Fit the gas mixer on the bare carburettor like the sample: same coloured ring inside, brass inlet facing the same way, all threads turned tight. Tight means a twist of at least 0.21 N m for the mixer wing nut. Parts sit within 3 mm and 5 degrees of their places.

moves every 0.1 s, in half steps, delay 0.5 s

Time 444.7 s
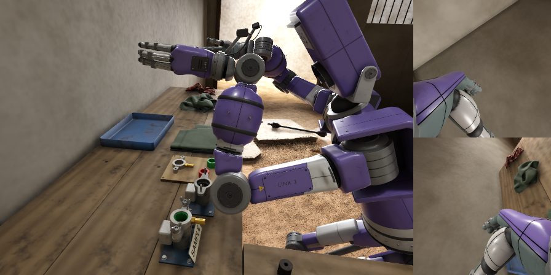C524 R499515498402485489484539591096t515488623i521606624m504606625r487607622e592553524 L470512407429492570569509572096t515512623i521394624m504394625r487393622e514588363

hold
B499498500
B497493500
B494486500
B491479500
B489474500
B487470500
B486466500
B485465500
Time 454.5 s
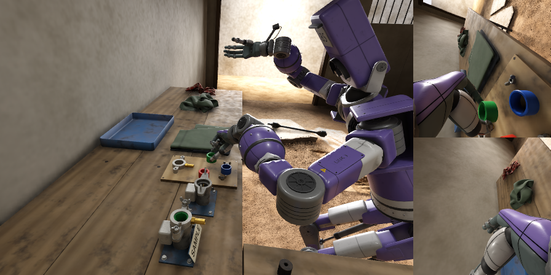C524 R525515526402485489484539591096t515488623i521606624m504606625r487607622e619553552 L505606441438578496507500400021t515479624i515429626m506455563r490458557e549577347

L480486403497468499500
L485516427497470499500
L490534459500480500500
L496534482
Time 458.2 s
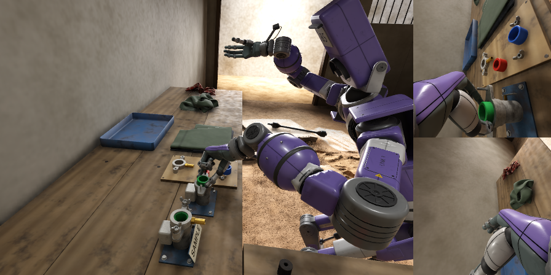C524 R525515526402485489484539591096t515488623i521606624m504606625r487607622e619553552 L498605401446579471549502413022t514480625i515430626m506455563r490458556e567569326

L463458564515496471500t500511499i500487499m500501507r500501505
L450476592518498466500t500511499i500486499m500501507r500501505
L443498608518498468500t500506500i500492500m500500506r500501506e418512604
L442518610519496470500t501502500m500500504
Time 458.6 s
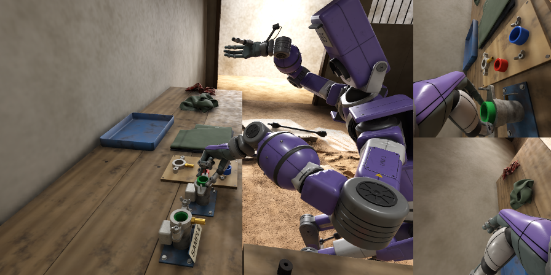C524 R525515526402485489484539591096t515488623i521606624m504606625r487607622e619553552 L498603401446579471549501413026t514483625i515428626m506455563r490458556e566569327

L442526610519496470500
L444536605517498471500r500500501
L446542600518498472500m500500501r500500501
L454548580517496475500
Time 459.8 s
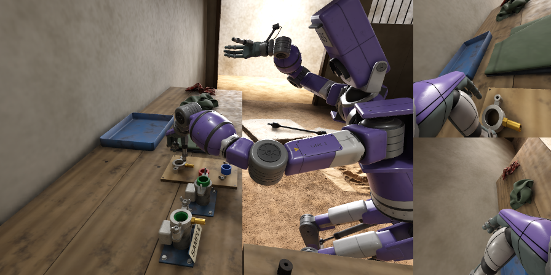C524 R525515526402485489484539591096t515488623i521606624m504606625r487607622e619553552 L473612450501600500554499416046t515495624i515412626m506457574r490460566e538577379

L499522498
L499530498
L500532500502500499500
L500524500
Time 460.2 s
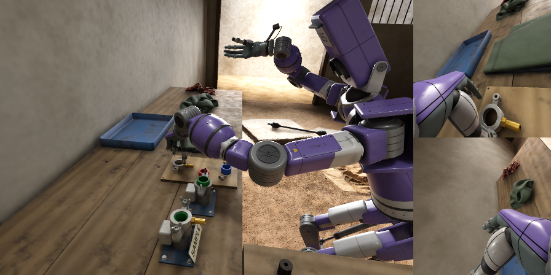C524 R525515526402485489484539591096t515488623i521606624m504606625r487607622e619553552 L473614450500600500554500416046t515495624i515412626m506457574r490460566e538578379

L500516500
hold
hold
hold
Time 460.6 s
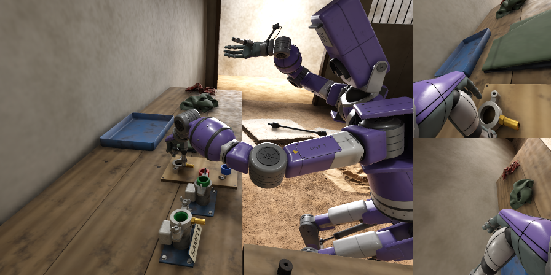C524 R525515526402485489484539591096t515488623i521606624m504606625r487607622e619553552 L473618449500600500554500416046t515495624i515412626m506457574r490460566e539581379

Lt500495500i501503499
hold
Lt500495500i500504500
Lt500495500i500506500
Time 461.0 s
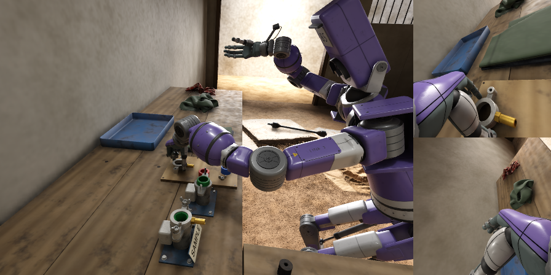C524 R525515526402485489484539591096t515488623i521606624m504606625r487607622e619553552 L473621449500600501554500416046t515495624i515412626m506457574r490460566e539582379

hold
Lt500496500i500505500
Lt500497500i500505500
Lt500501500i500501500
Lt500494500i500506500m500500499r500500499
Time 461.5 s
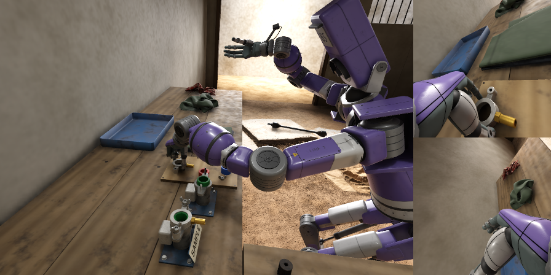C524 R525515526402485489484539591096t515488623i521606624m504606625r487607622e619553552 L473621449500600501554500416037t515489624i515417625m506457574r490460566e539582379

Lt501487499i501512499m500500497r500500497
Lt501484498i501515498
Lm500500497r500500497
Lt501483497i502517497m500500497r500500497
Lm500500497
Lm500500497r500500497
Lm500500497
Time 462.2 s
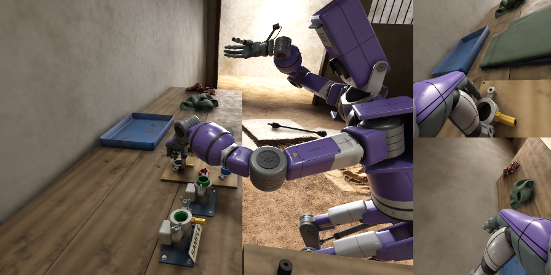C524 R525515526402485489484539591096t515488623i521606624m504606625r487607622e619553552 L473621449500600501554500416032t515486624i515422625m506456572r490460564e539582379

Lm500500497r500499497
L502492499
L502478495m500500497r500499498
L511458477500498500500e499478468
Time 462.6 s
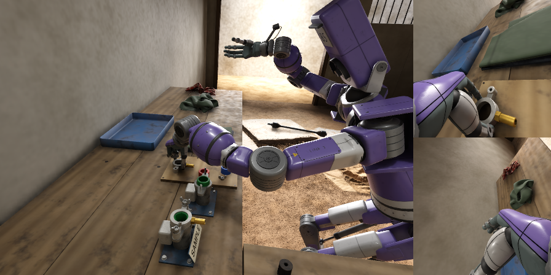C524 R525515526402485489484539591096t515488623i521606624m504606625r487607622e619553552 L473621449500600501554500416031t515485624i515422625m506456568r490460560e539582379

L524440449500496500500
L536432421500496500500m500499499r500499499
L544432404500496500500
L548438398
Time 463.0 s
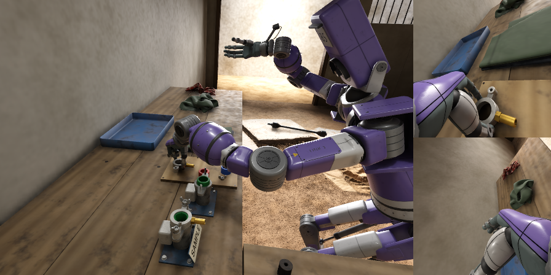C524 R525515526402485489484539591096t515488623i521606624m504606625r487607622e619553552 L473619449500600501554500416031t515485624i515422625m506456565r490459557e539581378

L548444398501498497500
L550448395501496497500
L550452395
L546464403499498498500
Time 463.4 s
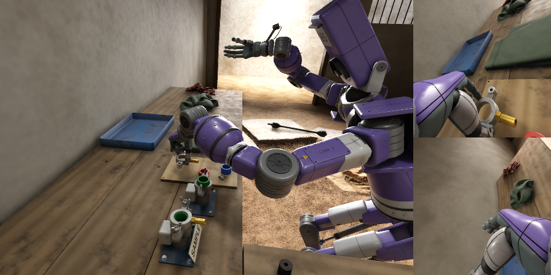C524 R525515526402485489484539591096t515488623i521606624m504606625r487607622e619553552 L480606434499600501556501417031t515485624i516422625m506456563r490457556e542576361

L540482416499496498500
L528500441
L513514470
L505516490
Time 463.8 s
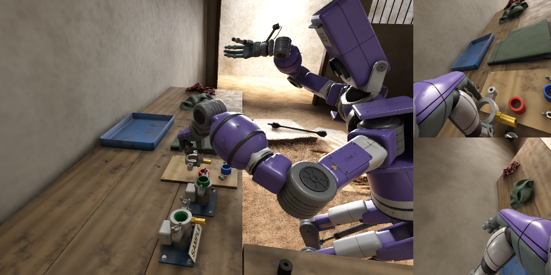C524 R525515526402485489484539591096t515488623i521606624m504606625r487607622e619553552 L491595413499600501558501419031t515485624i516422625m506455563r490457556e552572342

L501510497
hold
hold
hold
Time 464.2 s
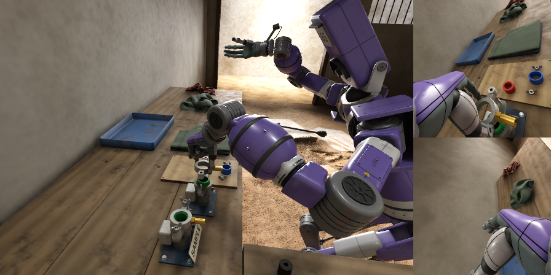C524 R525515526402485489484539591096t515488623i521606624m504606625r487607622e619553552 L497594400500600501560501420031t515485624i516422625m506455563r490457556e561570332

L497502499503500497500
L495506498505500496500
L496510499e503498497
L498510501e503498497
L500510500e503498497
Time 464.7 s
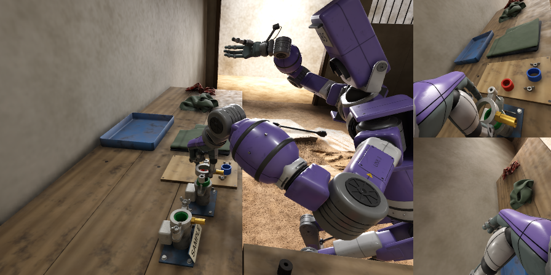C524 R525515526402485489484539591096t515488623i521606624m504606625r487607622e619553552 L497596400500600501560501420031t515485624i516422625m506455563r490457556e562570331

L500514500
L500516500
L500518500
L500520500
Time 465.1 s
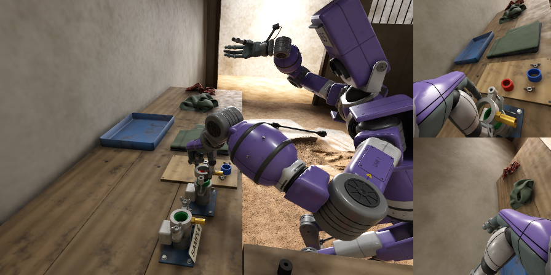C524 R525515526402485489484539591096t515488623i521606624m504606625r487607622e619553552 L496597400502600503560501420031t515485624i516422625m506455563r490457556e562570331

L500518500
L500516500
L500512500
L500508500
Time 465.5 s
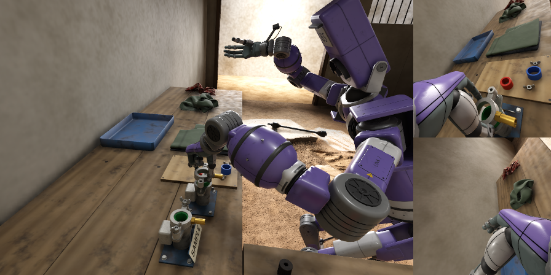C524 R525515526402485489484539591096t515488623i521606624m504606625r487607622e619553552 L496600400502600503560501420031t515485624i516422625m506455563r490457556e562570330

hold
hold
Lt501488499i501513498
Lt500496500i500504500
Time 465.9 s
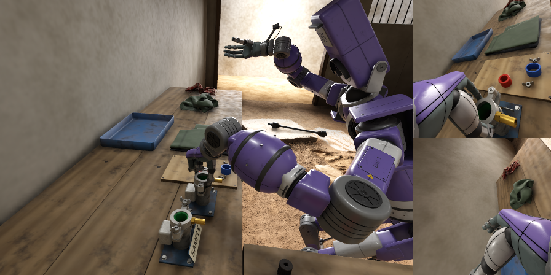C524 R525515526402485489484539591096t515488623i521606624m504606625r487607622e619553552 L496604400502600503560501420031t515485624i516422625m506455563r490457556e563571330

L500498500t500501500i500499500
Lt500501500i500499500
L500496500t500501500i500498500
L500494500t500502500i500498500
L500488500t500504500i500496500m500500502r500501502
L504478505500504500500t500503500m500501506r500501505
L515466524500516500500r500501505
L528460547498530501500m500500506r500501506
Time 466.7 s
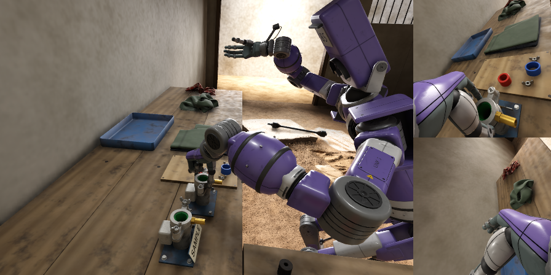C524 R525515526402485489484539591096t515488623i521606624m504606625r487607622e619553552 L496605400502600503560501420035t515487624i515420625m506455563r490457556e563571330

L541486573498538501500m500500506r500501505
L549520589498540501500r500501504
L551546588499540503500m500500503
L544554576499538503500r500500501e478524533
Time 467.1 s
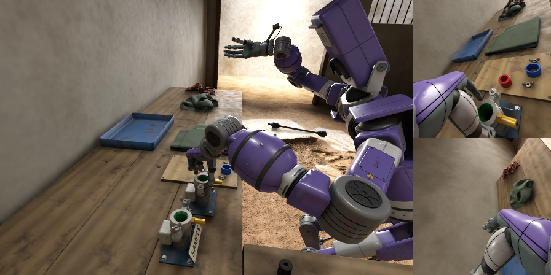C524 R525515526402485489484539591096t515488623i521606624m504606625r487607622e619553552 L497601401502600503558501418039t515491624i515416625m506456567r490458559e561571331

L534558558499532503500
L522552537499524503500
L514542521500514500500
L505526507
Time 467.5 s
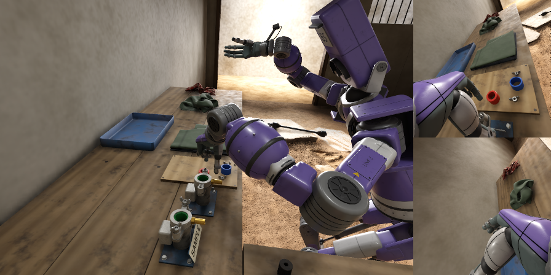C524 R525515526402485489484539591096t515488623i521606624m504606625r487607622e619553552 L506600416501600501534501406040t515491624i515416625m506456573r490460565e555575339

L500514500
hold
hold
hold
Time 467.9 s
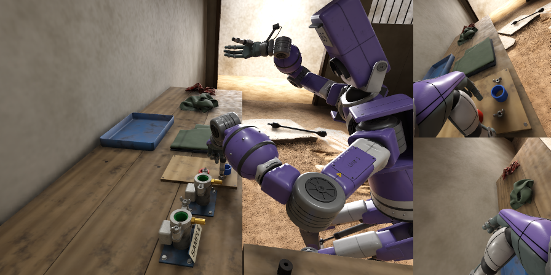C524 R525515526402485489484539591096t515488623i521606624m504606625r487607622e619553552 L512612427500600500513500401040t515491624i515416625m506456574r490460566e553579343

hold
L500502500t500497500i500503500
L500506500t500492500i500508500
L500514500t500488500i500512500
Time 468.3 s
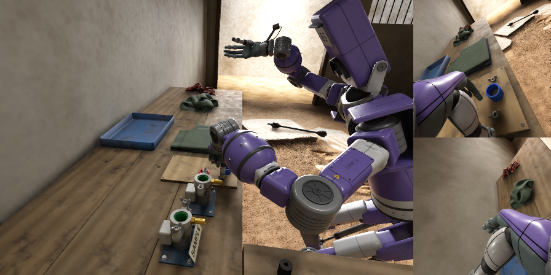C524 R525515526402485489484539591096t515488623i521606624m504606625r487607622e619553552 L512614428500600500512500401040t515491624i515416625m506456574r490460566e553580343

L500518500t500489500i500512500
L500518500t500490500i500507500
L500518500t500493500i500505500
L500516500t500497500i500504500
L500512500t500501500i500502500
L500508500t500495499i500507499m500500499r500500499
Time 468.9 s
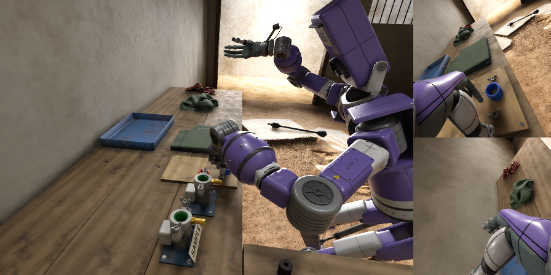C524 R525515526402485489484539591096t515488623i521606624m504606625r487607622e619553552 L512616428500600500512500401026t515482624i515426626m506456574r490460566e553581343

Lt500498500i500501500m500500501r500500501
L500502500t500495499i500505499m500501500r500501500
Lt500501500i500498500m500500501r500500501
hold
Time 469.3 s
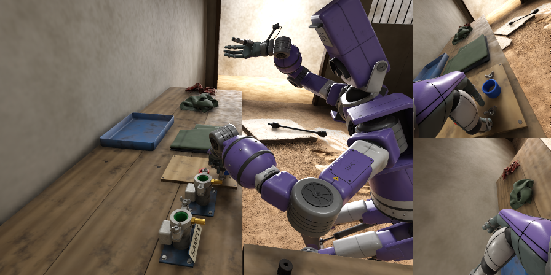C524 R525515526402485489484539591096t515488623i521606624m504606625r487607622e619553552 L512620428500600500512500401015t515474624i515433626m506456574r490460566e554582343

hold
Lt500499500i500502500
Lt500496500i500504500
hold
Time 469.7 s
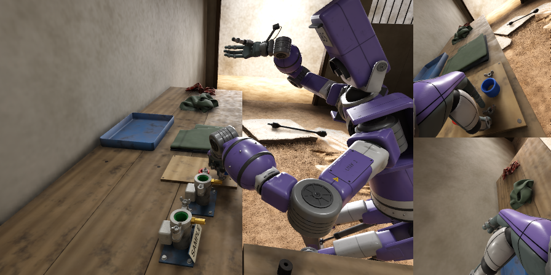C524 R525515526402485489484539591096t515488623i521606624m504606625r487607622e619553552 L512621428500600500512500401009t515471624i516437625m506457574r490460566e554582343

Lt500497500i500504500
Lt500497500i500504500
Li500504500
Lt499497500i500504500
Lt499497500i500504500
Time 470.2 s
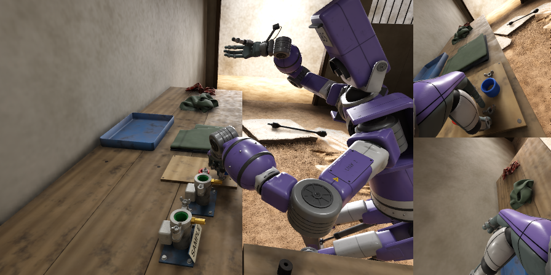C524 R525515526402485489484539591096t515488623i521606624m504606625r487607622e619553552 L512621428500600500512500401008t515470624i516437625m506456575r490460566e554582343

Lt500497500i501505500
Lt500496500i500505500
Li500504500
Lt500496500
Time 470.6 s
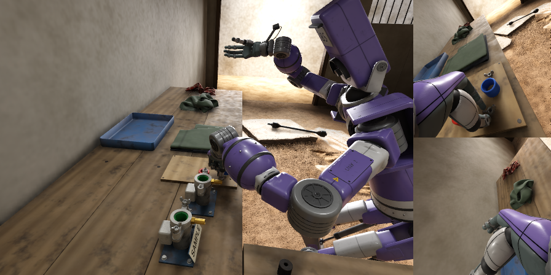C524 R525515526402485489484539591096t515488623i521606624m504606625r487607622e619553552 L512621428500600500512500401003t515467624i516442625m506456575r490460566e554582343

Lt501497499i501505498m500500499r500500499
Lt501492497i502510496m500500497r500500497
Lt501488495i502514494
Li502512495m500500497r500500497
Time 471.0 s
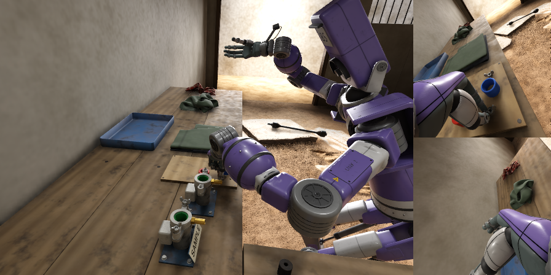C524 R525515526402485489484539591096t515488623i521606624m504606625r487607622e619553552 L512621428500600500512500401000t515463624i516447626m506456575r490460566e554582343

Lm500500497r500500497
Lt502488496m500500497r500500497
Lm500500497r500500497
L500498500
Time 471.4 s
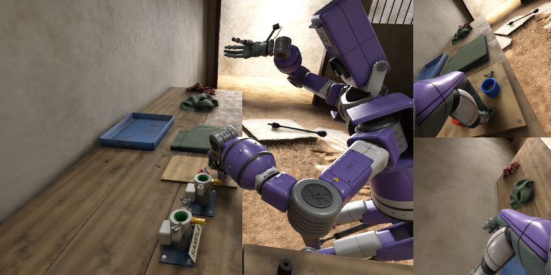C524 R525515526402485489484539591096t515488623i521606624m504606625r487607622e619553552 L512621428500600500512500401000t515462624i517449625m506456573r490460564e554582343

L500486500m500500497r500499497
L499470496500496500500
L495448485498474501500m500500497r500499498
L488430472500448500500
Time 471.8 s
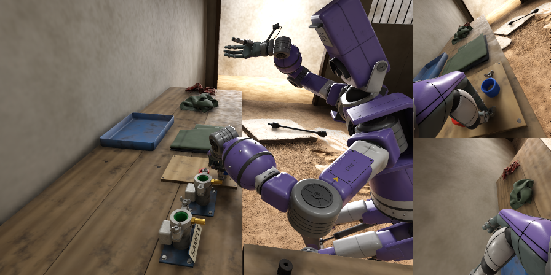C524 R525515526402485489484539591096t515488623i521606624m504606625r487607622e619553552 L512621428500600500512500401000t515462624i517449625m506456569r490460561e554582343

L482428455500432500500m500499498r500499499
L477432442500424500500
L472438434501420502500
L470442428500420500500e523466469
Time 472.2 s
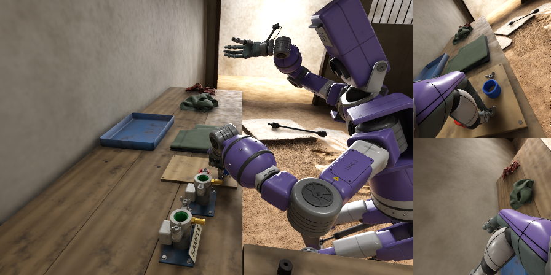C524 R525515526402485489484539591096t515488623i521606624m504606625r487607622e619553552 L512617427500600500515500401000t515462624i517449625m506456566r490459558e554580342

L469448424500420500500e517468477
L468456422500418500500
L469466426500420500500
L471472430500420500500
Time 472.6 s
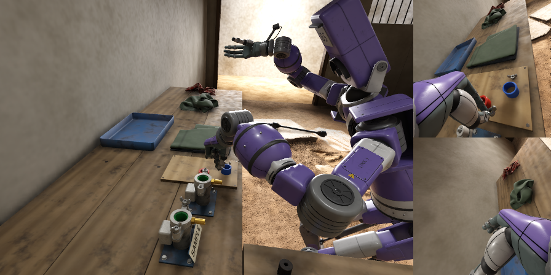C524 R525515526402485489484539591096t515488623i521606624m504606625r487607622e619553552 L508602417500600500561500421000t515462624i517449625m506455564r490458556e559572334

L473486437500424500500
L477502447498428501500
L484522461497440499500
L490534478499456498500
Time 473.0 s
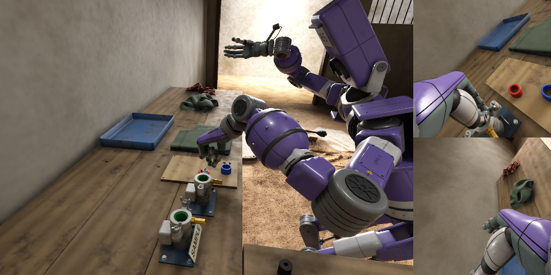C524 R525515526402485489484539591096t515488623i521606624m504606625r487607622e619553552 L502592401500600500595500468000t515462624i517449625m506455563r490458556e561567331

L495536491499476498500
L499528498
L501518502498498501500
hold
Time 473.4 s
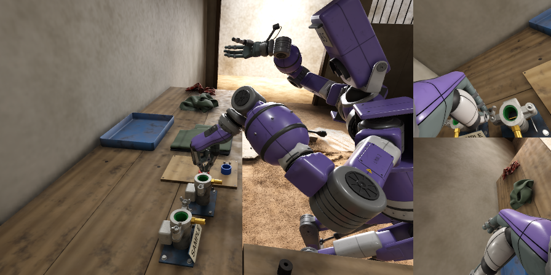C524 R525515526402485489484539591096t515488623i521606624m504606625r487607622e619553552 L496589388499600500598501521000t515462624i517449625m506455563r490458556e559568333

hold
L500500500
hold
L502500499498500505500t503488496m500500499r500499499
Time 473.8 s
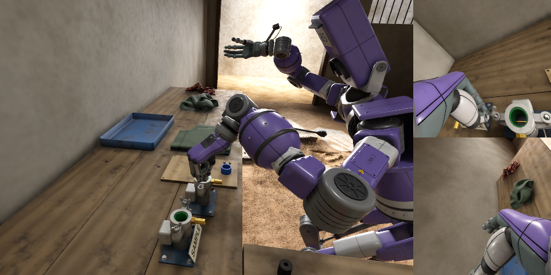C524 R525515526402485489484539591096t515488623i521606624m504606625r487607622e619553552 L496596386500600500593500536000t515462624i517449625m506455563r490458556e558570334

L504502499494500508500
L504506499
L502508499
L499508498
L500506500
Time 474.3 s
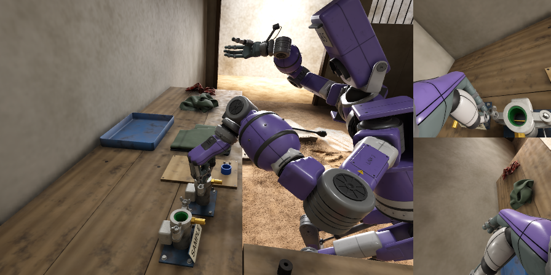C524 R525515526402485489484539591096t515488623i521606624m504606625r487607622e619553552 L496596386498600499593502536000t515462624i517449625m506455563r490457556e558570334

L500504500
L500504500
L500504500
hold
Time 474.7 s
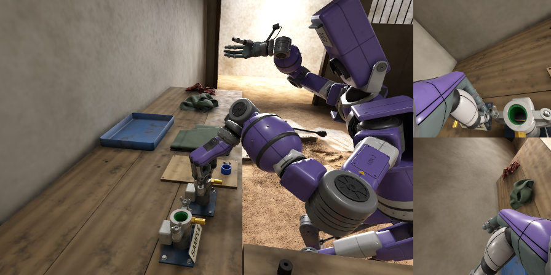C524 R525515526402485489484539591096t515488623i521606624m504606625r487607622e619553552 L496598386496600497593505536000t515462624i517449625m506455563r490457555e559570333

hold
L500500500500506500500
L497500499500532500500e525486474
L495500498500558500500
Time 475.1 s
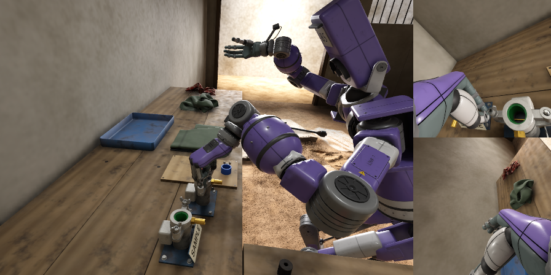C524 R525515526402485489484539591096t515488623i521606624m504606625r487607622e619553552 L496598386496600497593505536000t515462624i517449625m506455563r490457555e559571333

L494498500501574502500
L492498501503572501500
L492498501503546501500
hold
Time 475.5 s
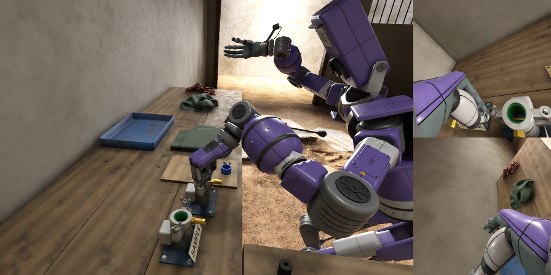C524 R525515526402485489484539591096t515488623i521606624m504606625r487607622e619553552 L496599386496600497596505528000t515462624i517449625m506455563r490457555e561570331

L498498501
hold
L498498501500502500500t501491497i501508497
L498498501500512500500t500497499i500503499
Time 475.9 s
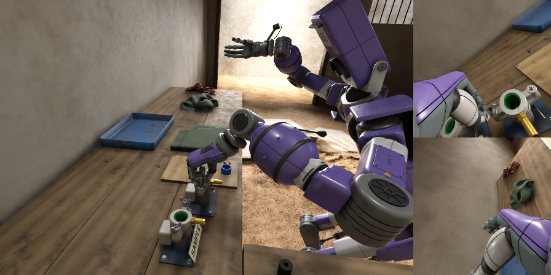C524 R525515526402485489484539591096t515488623i521606624m504606625r487607622e619553552 L494599386495600500598505482000t516462624i517449625m506455563r490457555e569566325

L496498501500522500500t500501500i500499500
L496500501500526500500t500501500i500499500
L496500501500528500500t500501500i500498500
L496500501500528500500t500501499i499497500
L498502501501526504500t500504499i499492500m500500502r500501502
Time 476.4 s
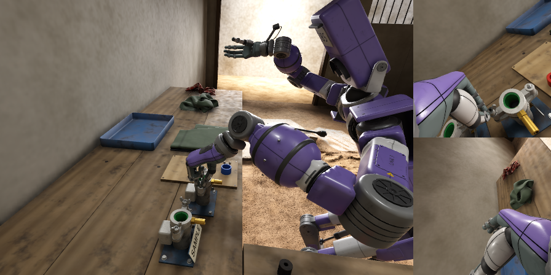C524 R525515526402485489484539591096t515488623i521606624m504606625r487607622e619553552 L494599386495600500598505479000t516463624i517449625m506455563r490457555e570566324

L504510501511516519500t499510499i499486500r500501505
L513518500521506535500t499513500i499486501m500501507r500501505
L518522498526500542500t499509500m500501504r500501505
L519520500525500540500t499501500m500501506r500501505
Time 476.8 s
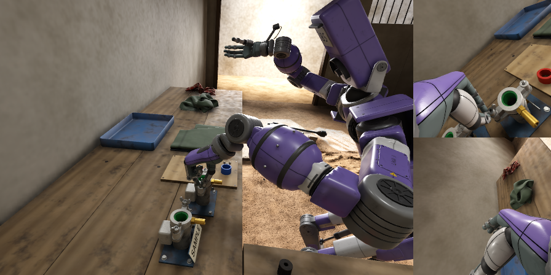C524 R525515526402485489484539591096t515488623i521606624m504606625r487607622e619553552 L494598386495600501592505461000t516467625i517448625m506455563r490457555e571566324

L515514505518502526500t500497501m500500505r500501504
L508506506m500500505r500501503
L501500502t500498500
hold
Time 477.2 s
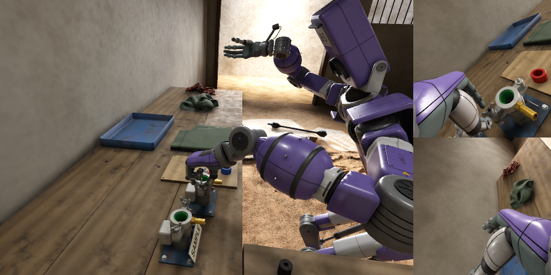C524 R525515526402485489484539591096t515488623i521606624m504606625r487607622e619553552 L494601386478597511585525454018t516478624i516433625m507456568r490458560e582560317

L500500500
L507500508
L519500517501500502500
L529498515
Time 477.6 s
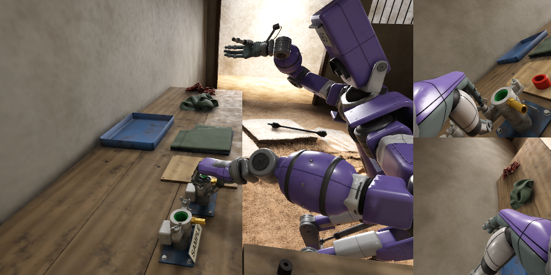C524 R525515526402485489484539591096t515488623i521606624m504606625r487607622e619553552 L496603387463591520580542457018t515477625i515431626m507457573r490460565e586557315

L531500504
L529500492i500501499
L526500482e529488492
L516500473i500504499
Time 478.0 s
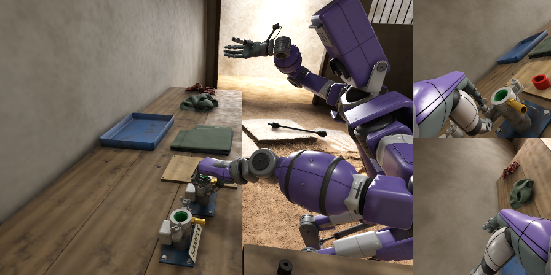C524 R525515526402485489484539591096t515488623i521606624m504606625r487607622e619553552 L497603388463591520580542457017t515476624i515431626m507457574r490460566e587557315

L504498469i500505499
L489500468i500505499
L477500472i500504499
L469502484
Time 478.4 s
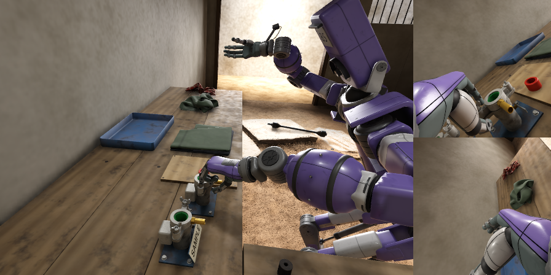C524 R525515526402485489484539591096t515488623i521606624m504606625r487607622e619553552 L503603389463590520579543457019t515476624i515427626m507456574r490460566e591555314

L465500498
L471500513i499498501
L476502523i499497501
L490502531i499495501
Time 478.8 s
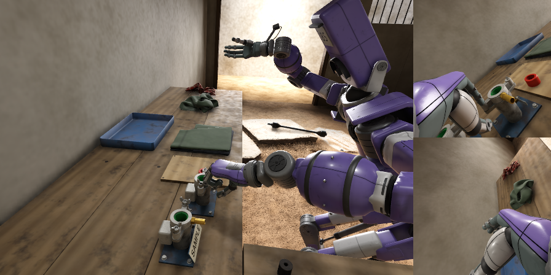C524 R525515526402485489484539591096t515488623i521606624m504606625r487607622e619553552 L503603383463590521579543456016t515476624i516433625m507456574r490460566e594553313

L501500533i499495501
L515500531i499495501
L525500523
L531500508i500499500
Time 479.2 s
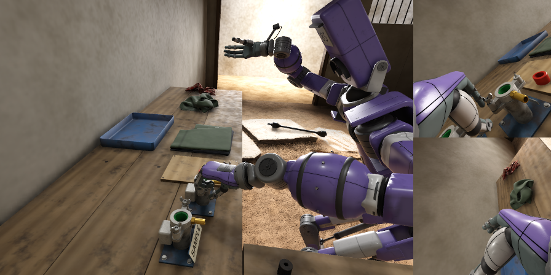C524 R525515526402485489484539591096t515488623i521606624m504606625r487607622e619553552 L498603383463590521579543457015t515476624i516435624m507456574r490460566e589556315

L533498497
L528498484i501503499
L518500474i501505499
L505500466i501506499
